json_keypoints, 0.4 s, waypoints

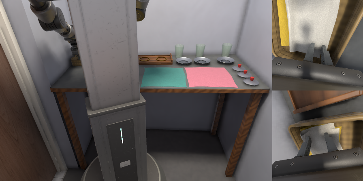R 595 -106 33, 38 -18 -91, -83 37 -42, 40. L 624 84 23, 24 -11 -96, -88 40 -26, 20. Base. Camera -692 89 511, 82 -25 -52, -32 -95 -5
{"right": {"points": [549.0, -84.9, 141.4, 619.8, -117.5, 45.4, 570.2, -95.1, 20.0]}, "left": {"points": [595.6, 96.6, 138.9, 606.9, 91.7, 17.9, 642.0, 75.8, 28.4]}, "base": [0.0, 0.0, 0.000]}

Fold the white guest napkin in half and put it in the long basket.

{"right": {"points": [548.9, -91.0, 139.9, 619.8, -123.7, 43.9, 570.1, -101.2, 18.5]}, "left": {"points": [595.0, 96.9, 135.8, 606.1, 92.1, 14.7, 641.5, 76.1, 25.2]}}
